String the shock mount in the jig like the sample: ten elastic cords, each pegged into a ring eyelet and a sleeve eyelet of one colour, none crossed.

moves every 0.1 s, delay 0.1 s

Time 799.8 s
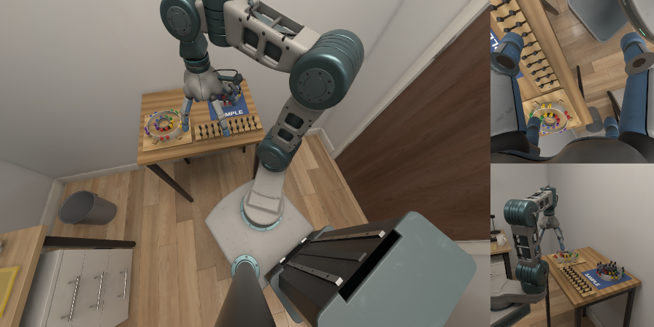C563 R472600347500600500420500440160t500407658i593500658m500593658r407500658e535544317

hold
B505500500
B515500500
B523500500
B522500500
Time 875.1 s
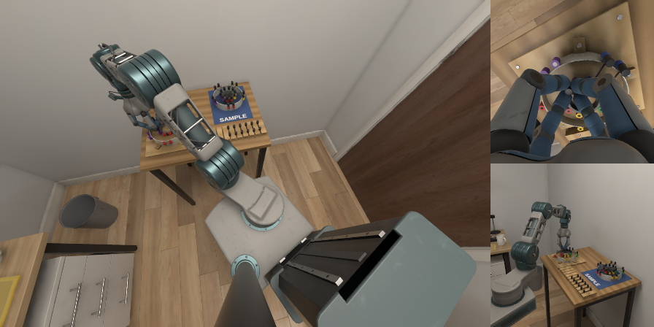C563 R396644374504600494584500555012t500482657i510500657m500513654r486500657e448560334

R500504500t500522486i468499476m500477485r531499478
R500507500t500525484i465499472m500474482r534499474
R500509499t500527482i462499468m500471479r537499470
R500511499t500528482i461499466m500469477r539499468
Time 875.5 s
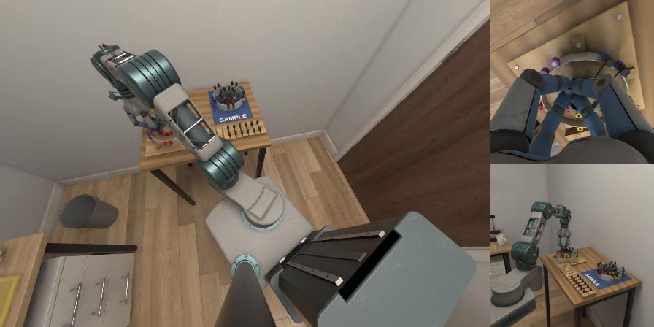C563 R395644374504600495584500555011t500483656i509500657m500513654r487500657e447560334

R500512499i461499466m500470478r538499469
Ri462500467m500468475
R500512499
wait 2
R500507499t500527483i463500469m500470477r536500471
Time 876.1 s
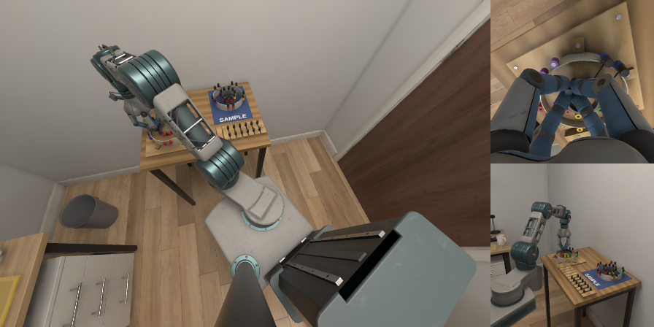C563 R395644374504600495584500555011t500483656i509500657m500513654r487500656e447560334

R500501499t500525485i466500472m500472480r534500474
R500496499t500523487i467500475m500474482r532500477
R500491499i469500476m500475483r531500478
R500491499t500521488i470500478m500476484r530500479
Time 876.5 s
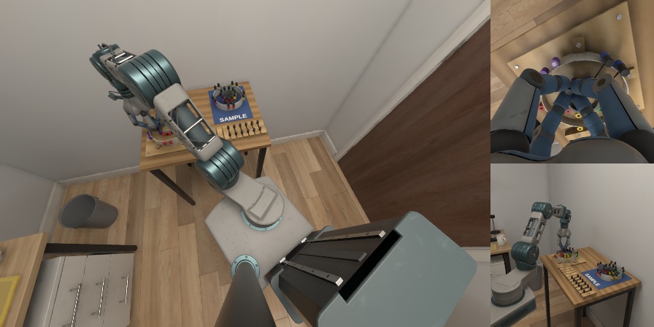C563 R396642374504600495583500555006t500483656i509500657m500508652r487500656e448560333

Rt500519490i473500481m500485490r526500483
Rt500515493i479500486m500491495r520500488
Rt500514493
Ri479500487
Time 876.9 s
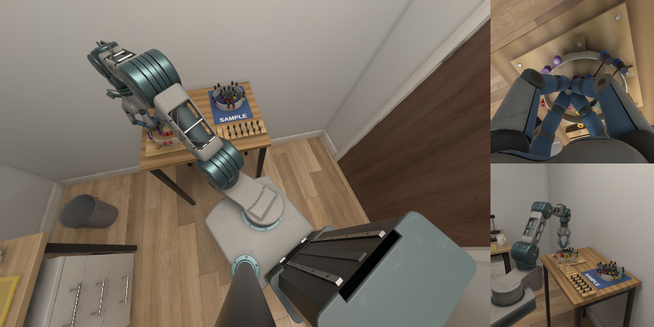C563 R396641373504600494583500555007t500483657i510500657m500509652r487500657e448560333

R498500499
R493500496
R488500493
R485500492501500501500
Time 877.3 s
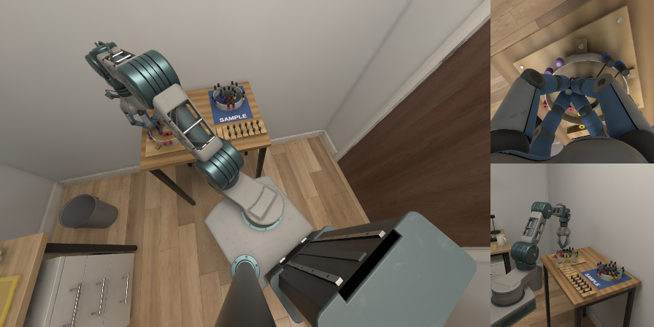C563 R393641372504600494584500555007t500483657i510500657m500509652r487500657e446561333

R486503492
R489506493501500501500
R492507496
hold
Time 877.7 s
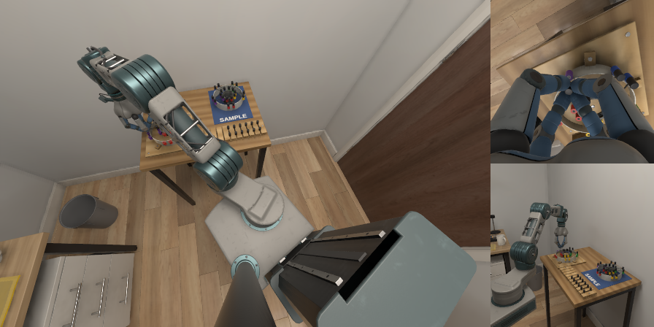C563 R388644369503600496584500555007t500483657i510500657m500509652r487500657e443562331

hold
hold
Rt500516492i476500484m500488493r522500486
R500501499t500519490i472500481m500485490r526500483
R500503499t500520489i471500479m500483489r527500482
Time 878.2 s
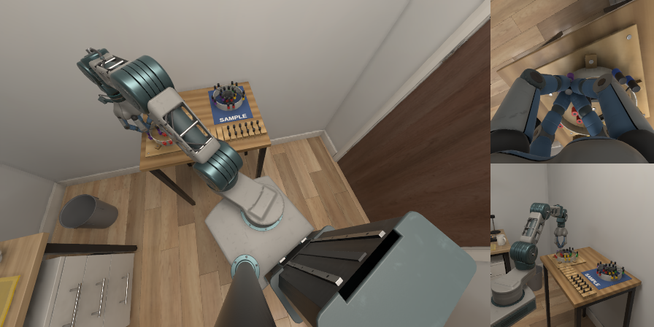C563 R388644369503600496583500555007t500483657i510500657m500509652r487500657e443562331

R500504499i471500480
R500504500t500514493i478500486m500491495r520500488
R500505500i479500487m500492495r519500489
R500506500
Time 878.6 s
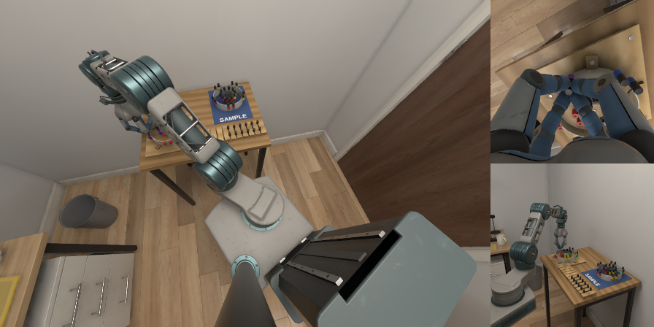C563 R388645369503600496583500555007t500483657i510500657m500509652r487500657e443562331

R500507500t500516492i476500484m500489493r522500487
Rt500518490i473500481m500486491r525500484
Rt500519489i471500479m500484489r527500482
hold
hold
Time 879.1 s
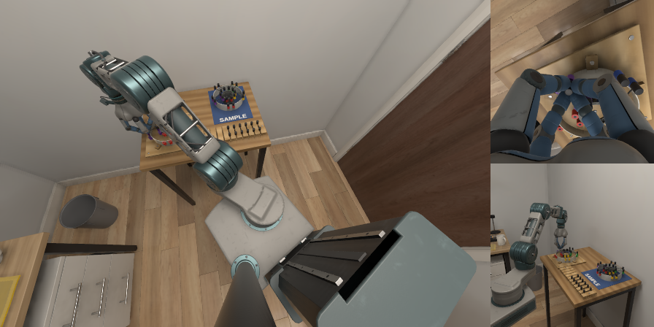C563 R388645369502600496583501555006t500483657i510500657m500508652r487500656e443562332

R500502500m500484490
R500499500
R501499500
R502500501
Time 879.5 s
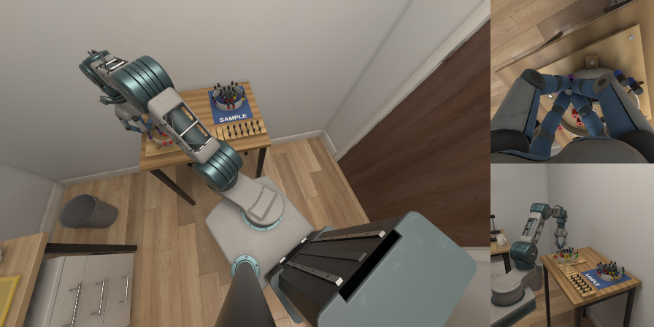C563 R388645369503600496583500555006t500483657i510500657m500508652r487500656e443562331

R501503501t500514493i478501486m500491495r519501489
R500506501i479501487m500492495r519501489
R500507500t500515493i477501486m500490494r520501488
Rt500517491i475501483m500487492r523501485
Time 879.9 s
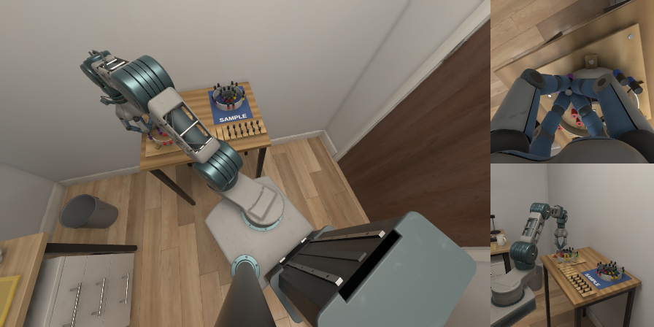C563 R388645370502600496583501555007t500483657i510500657m500509652r487500656e443562332

Rt500519490i472501481m500485491r526501484
Rt500519489i471501479m500484489r527501482
R500506500i471501480r526501483
R500502500i471501480r526501483
R500499500
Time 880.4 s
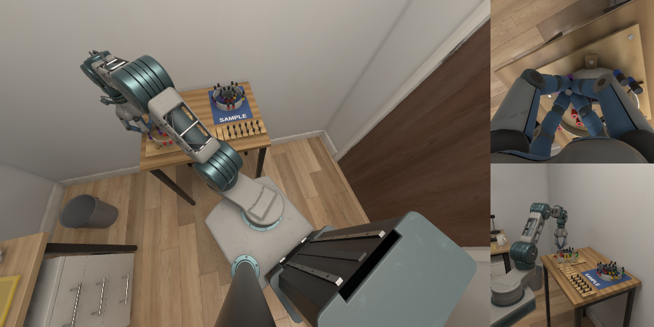C563 R388645369502600496583501555006t500483657i510500657m500508652r487500656e443562332

R498499499
R497500498t500517491i474501482m500487492r523501485
R497504498t500514494i479501487m500492496r518501490
R498506499t500514493i479501486r518501489
